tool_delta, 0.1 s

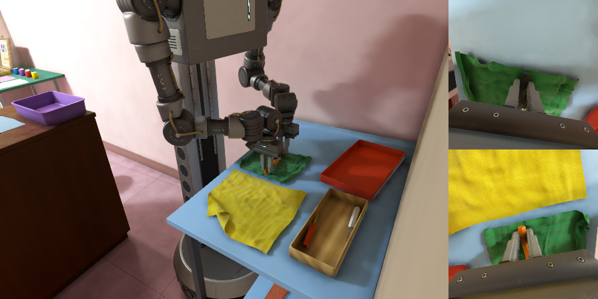R 125 593 889, 1 100 0, -78 1 62, 16. L 211 591 1023, 0 100 0, 78 0 -62, 16. Base. Camera 623, -3 49 87, 100 7 0

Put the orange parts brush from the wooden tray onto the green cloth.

R500501511499500500515 L499500511500500500510 B500500500
